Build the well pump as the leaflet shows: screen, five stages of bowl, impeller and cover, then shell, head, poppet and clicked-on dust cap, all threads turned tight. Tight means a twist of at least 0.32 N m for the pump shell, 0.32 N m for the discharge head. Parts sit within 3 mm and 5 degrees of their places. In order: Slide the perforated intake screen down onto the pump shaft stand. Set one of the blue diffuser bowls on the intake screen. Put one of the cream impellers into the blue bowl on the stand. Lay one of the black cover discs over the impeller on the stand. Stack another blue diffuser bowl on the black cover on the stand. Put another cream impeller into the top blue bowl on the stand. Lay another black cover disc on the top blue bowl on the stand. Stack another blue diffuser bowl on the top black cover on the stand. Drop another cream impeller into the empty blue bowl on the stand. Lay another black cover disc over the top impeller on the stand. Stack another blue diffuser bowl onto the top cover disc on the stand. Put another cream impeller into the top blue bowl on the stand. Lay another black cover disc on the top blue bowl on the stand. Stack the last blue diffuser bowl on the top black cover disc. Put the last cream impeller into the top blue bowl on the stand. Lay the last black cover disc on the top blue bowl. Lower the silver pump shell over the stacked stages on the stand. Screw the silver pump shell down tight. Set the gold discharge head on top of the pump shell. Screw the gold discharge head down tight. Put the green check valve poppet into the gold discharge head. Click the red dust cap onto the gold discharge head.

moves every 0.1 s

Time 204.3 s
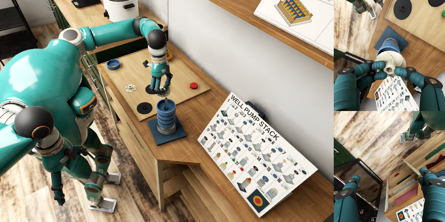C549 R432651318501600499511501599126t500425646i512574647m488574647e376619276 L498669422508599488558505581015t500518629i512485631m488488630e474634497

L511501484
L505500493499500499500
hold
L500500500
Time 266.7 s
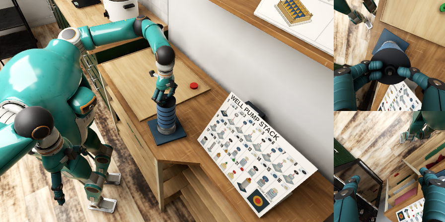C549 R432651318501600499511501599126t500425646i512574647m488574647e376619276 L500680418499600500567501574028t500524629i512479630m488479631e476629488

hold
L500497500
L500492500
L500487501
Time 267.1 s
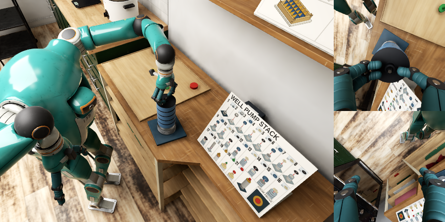C549 R432651318501600499511501599126t500425646i512574647m488574647e376619276 L500678418499600500567501574029t500524629i512478630m488478631e476628488

L500484501
L501486501
L501492500
hold
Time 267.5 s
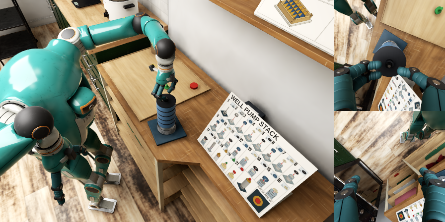C549 R432651318501600499511501599126t500425646i512574647m488574647e376619276 L500673418499600500567501574029t500524629i512478630m488478631e475626487

L500500500
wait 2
L494499505t500508501i500492500m500492500
L487497512t500512505i500483509m500484509
L478495522t500518514i500478516m500478516
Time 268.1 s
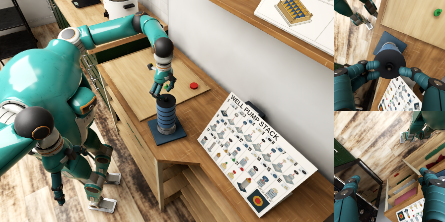C549 R432651318501600499511501599126t500425646i512574647m488574647e376619276 L498672421499600500567501574042t500530631i512471632m488471633e474625490

L471494532500501501500t500523514i500475514m500475514
L473494543501503501500t500528510i500473507m500473507
L479496550501504501500t500523504i500481502m500481502
L488498554501506502500t500515501i500487500m500487500
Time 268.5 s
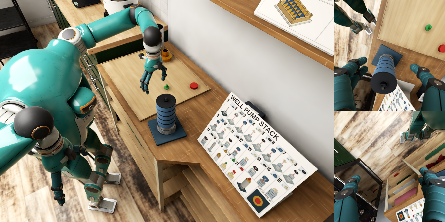C549 R432651318501600499511500599126t500425646i512574647m488574647e376619276 L488670435499600500569500572095t500556645i512443646m488443647e467624508

L495500555502507502500i500495500e472496542
L499500557502508502500m500498500
L499499556502508502500
L499499556502508501500
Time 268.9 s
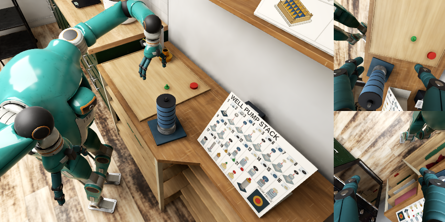C549 R432651318501600499511501599126t500425646i512574647m488574647e376619276 L486670462496600502577501563114t500566646i512435646m488435647e455623526

L499500556502508501500
L499500556502507501500
L499500556502507501500
L499500556503508501500
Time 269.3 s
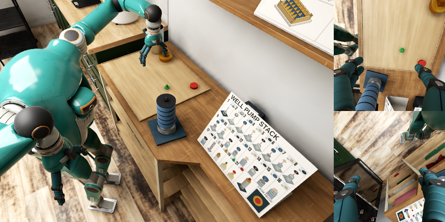C549 R432651318501600499511501599126t500425646i512574647m488574647e376619276 L486670486495600505584501554114t500566646i512435646m488435647e439621538

L499500556503508501500
L499500556502508501500
L499500556502508501500
L499500556503508500500
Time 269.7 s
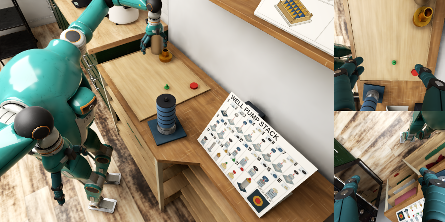C549 R432651318501600499511501599126t500425646i512574647m488574647e376619276 L486670510494599508590501544114t500566646i512435646m488435647e426619544

L498500556503508500500
L498500556502508501500
L499500556502508501500
L499500556503508500500
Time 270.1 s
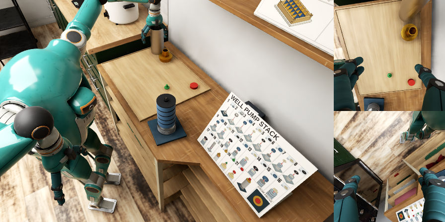C549 R432651318501600499511501599126t500425646i512574647m488574647e376619276 L486670535495599512594501533114t500566646i512435646m488435647e417616547

L498500555503507500500
L498500556503507500500
L499500556503508500500
L499500556503508500500
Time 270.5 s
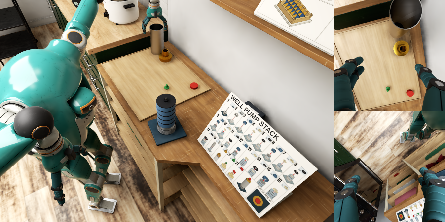C549 R432651318501600499511501599126t500425646i512574647m488574647e376619276 L485670559496599515597500523114t500566646i512435646m488435647e413615547

L498500556502508500500
L498500556502508500500
L499501555503508500500
L499506553503508500500
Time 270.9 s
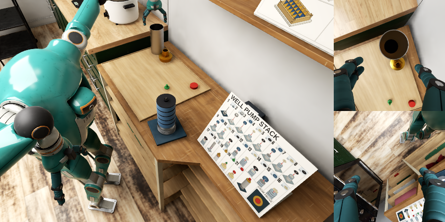C549 R432651318501600499511501599126t500425646i512574647m488574647e376619276 L485670583498598518599500512114t500566646i512435646m488435647e416618547

L499512547503507500500
L500518530e510507498
L500522513501502500500
L501514502
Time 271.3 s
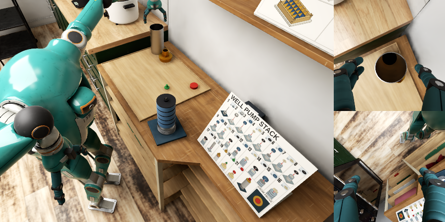C549 R432651318501600499511501599126t500425646i512574647m488574647e376618276 L485675597499598520600500505114t500566646i512435646m488435647e421621547

hold
L501501499
hold
L500501500
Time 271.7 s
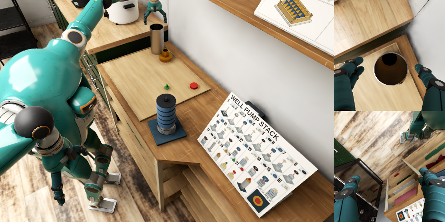C549 R432651318501600499511501599126t500425646i512574647m488574647e376618276 L485678597499598520600500505114t500566646i512435646m488435647e422622547

hold
hold
hold
L502503496
L504508491
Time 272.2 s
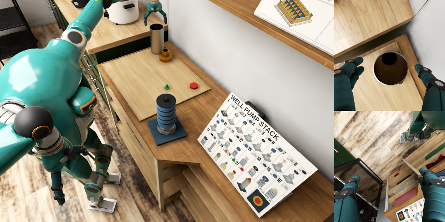C549 R432651318501600499511501599126t500425646i512574647m488574647e376618276 L486679596499598520600500505114t500566646i512435646m488435647e421622547

L504515490
L504519492
L503522495
L501522498
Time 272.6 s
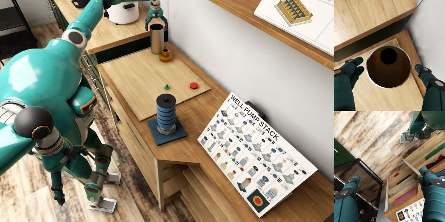C549 R432651318501600499511501599126t500425646i512574647m488574647e376618276 L487686593499598520600500505114t500566646i512435646m488435647e421623547

L500520500
L500517500
L500511500
hold
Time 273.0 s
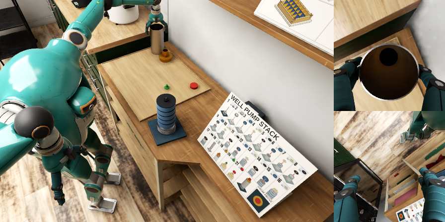C549 R432651318501600499511501599126t500425646i512574647m488574647e376618276 L487693593499598520600500505114t500566646i512435646m488435647e422625547

hold
L500500500
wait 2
Lt500490500i500509500m500508500
Lt500487500i500513500m500512500
Li500512500m500512500
Lt500493500i500512500m500512500
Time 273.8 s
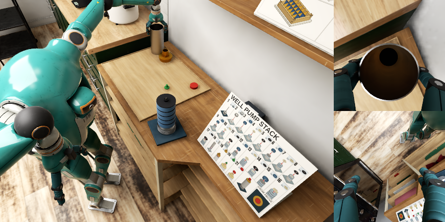C549 R432651318501600499511501599126t500425646i512574647m488574647e376618276 L487694593499598520600500505096t500556646i512444646m488443647e422625547

Li500506500m500510500
Lt500504501i500504501m500503501
Lt500494502i500510501m500508501
Lt500483501i500516500m500515500
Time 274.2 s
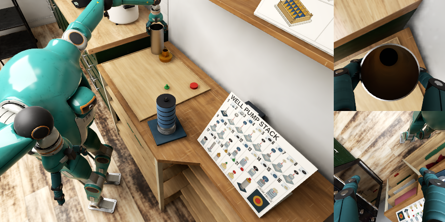C549 R432651318501600499511501599126t500425646i512574647m488574647e376618276 L486693593499598520600500505090t500556647i512449647m488448647e421624547

L501498500t500479500i500519499m500518499
L501495500t500478498i500523498m500523498
L501488500t500477498i500524498
L500478500i500523498
